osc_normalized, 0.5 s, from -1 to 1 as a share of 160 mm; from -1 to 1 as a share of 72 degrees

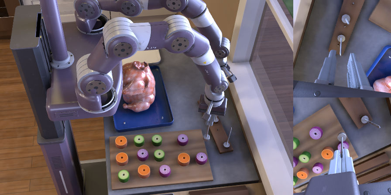R 468 -168 1003, 1 1 -100, 94 -33 1, 4. L 531 23 974, 0 0 -100, -96 -27 0, 24. Base. Camera 120 -1040 2195, 8 65 -76, 99 -12 0

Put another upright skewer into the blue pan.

[-0.200, -0.167, 0.057, -0.009, 0.001, 0.343, 0.99, -0.003, -0.003, 0.000, 0.004, -0.002, 0.001, 0.48, 0.000, 0.000, 0.000]
